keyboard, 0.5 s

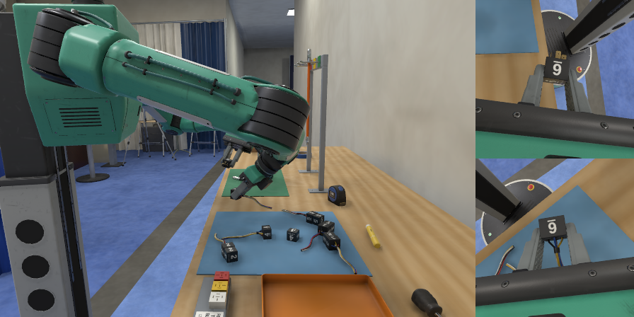R -4 315 953, -60 72 34, 54 6 84, 29. L -41 260 1151, -43 68 -59, -90 -26 35, 27. Base. Camera 415, -1 21 98, 100 2 0

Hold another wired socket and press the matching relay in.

R> a9 r4 s28 k2 e20 j3 x29 L> d10 f12 s34 x27
